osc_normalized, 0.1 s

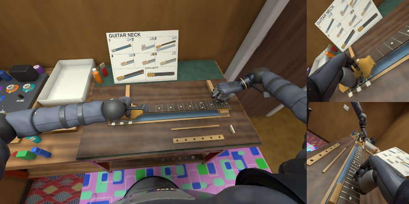R 469 -396 931, -7 34 -94, 9 94 33, 0, tips 21 44 80, 19 40 121, 6 43 75, -10 40 66, -22 39 60. L 474 54 933, 0 0 -100, -99 11 0, 9, tips 15 -30 124, 16 -64 126, 7 -43 74, -10 -41 66, -21 -39 60. Base. Head -9 54. Camera 121 -11 1491, 58 -9 -81, -16 -99 0

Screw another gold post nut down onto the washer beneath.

[0.000, 0.000, 0.000, 0.000, 0.000, 0.000, 1.00, 0.000, 0.000, 0.000, 0.000, 0.000, 0.000, 0.000, 0.000, 0.000, 0.000, 0.000, 0.000, 0.000, 0.000, 0.000, 0.002, 0.000, -0.017, 0.001, 0.004, 0.004, 0.89, 0.001, -0.017, 0.006, 0.000, 0.026, 0.002, 0.000, 0.000, 0.000, 0.000, 0.000, 0.000, 0.000, 0.000, 0.000, 0.000, 0.000, 0.000, 0.000, 0.000]
